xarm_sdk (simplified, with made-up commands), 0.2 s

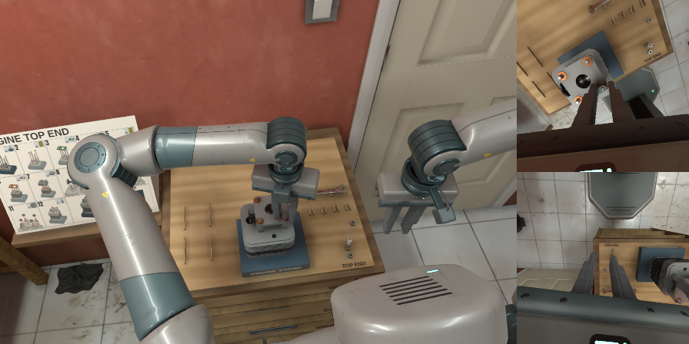R 348 -151 278, 0 0 -100, 14 99 0, 27. L 435 69 232, 0 0 -100, -35 -94 0, 22. Base. Camera -5 151 1017, 59 -4 -81, -12 -99 -4
right.set_servo_cartesian([347.6, -151.2, 277.9, 180.0, 0.2, 171.9])
right.set_gripper_position(178)
left.set_servo_cartesian([435.1, 68.8, 231.8, 179.8, -0.1, -20.4])
left.set_gripper_position(145)
base.move(0.0, 0.0, 0.0)

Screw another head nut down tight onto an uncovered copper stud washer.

right.set_servo_cartesian([374.7, -149.2, 240.2, 179.9, 0.1, 194.4])
left.set_servo_cartesian([435.7, 69.4, 232.9, 179.8, 0.0, -20.8])
left.set_gripper_position(178)
base.move(0.0, -0.1, 0.0)
